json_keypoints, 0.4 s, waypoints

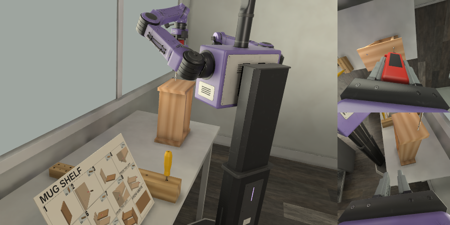R 519 -241 1168, -44 53 -72, 78 62 -2, 24. L 482 47 1253, 0 0 -100, 29 -96 0, 46. Base. Camera -866 910 1458, 80 -49 -34, -50 -86 7
{"right": {"points": [572.8, -304.8, 1255.0, 502.3, -254.9, 1168.8, 536.6, -227.5, 1167.9]}, "left": {"points": [481.7, 46.9, 1373.0, 491.7, 15.6, 1253.0, 472.6, 78.8, 1253.1]}, "base": [0.0, 0.0, 0.000]}

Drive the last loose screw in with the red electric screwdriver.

{"right": {"points": [574.9, -304.7, 1254.3, 504.3, -254.8, 1168.2, 538.6, -227.4, 1167.2]}, "left": {"points": [484.5, 47.0, 1364.4, 491.6, 20.3, 1244.3, 475.8, 74.1, 1244.5]}}
